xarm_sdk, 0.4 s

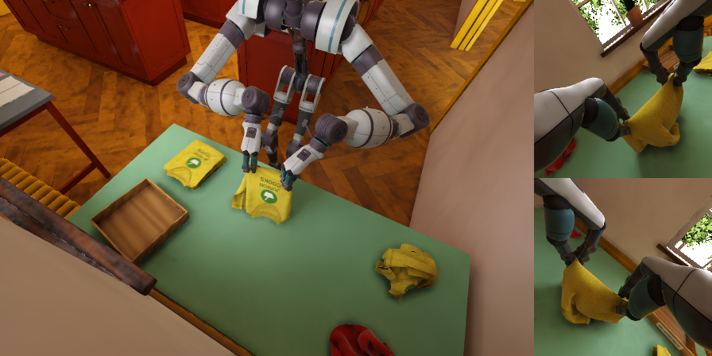R 695 142 189, 23 7 -97, 93 28 24, 3, tips 21 43 154, 30 66 155, 6 68 155. L 696 298 189, 23 -6 -97, -93 29 -24, 0, tips 22 -44 154, 32 -66 156, 6 -62 154. Base. Camera 1206 466 974, -51 -26 -82, -48 88 2
right.set_servo_cartesian([695.2, 142.1, 188.8, 166.0, -0.2, 106.8])
right.set_gripper_position(25)
right.move_thumb(21.2, 42.7, 154.3)
right.move_index(30.1, 65.6, 155.5)
right.move_middle(5.9, 67.5, 155.0)
left.set_servo_cartesian([695.8, 297.9, 189.1, -166.4, 0.3, -107.1])
left.set_gripper_position(0)
left.move_thumb(22.3, -44.4, 154.4)
left.move_index(32.0, -65.6, 155.5)
left.move_middle(6.1, -62.0, 154.3)
base.move(0.0, 0.0, 0.0)

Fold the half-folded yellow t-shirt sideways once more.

right.set_servo_cartesian([710.8, 139.7, 226.0, 164.9, 0.0, 105.0])
right.set_gripper_position(0)
right.move_thumb(24.2, 68.6, 144.5)
right.move_index(28.9, 48.8, 148.5)
right.move_middle(6.5, 59.2, 150.9)
left.set_servo_cartesian([711.9, 299.7, 225.6, -165.6, 0.4, -105.5])
left.move_thumb(24.0, -70.3, 145.3)
left.move_index(29.2, -48.4, 148.4)
left.move_middle(6.5, -55.9, 151.2)
